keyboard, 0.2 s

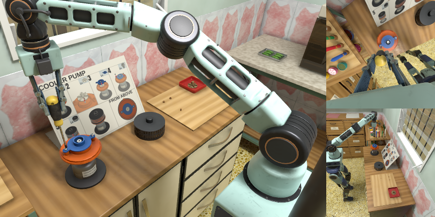R -305 450 625, 0 100 3, 85 -1 53, 32. Base. Camera 1637, 2 59 81, 100 -3 0

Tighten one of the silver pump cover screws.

> w2 e23 x9
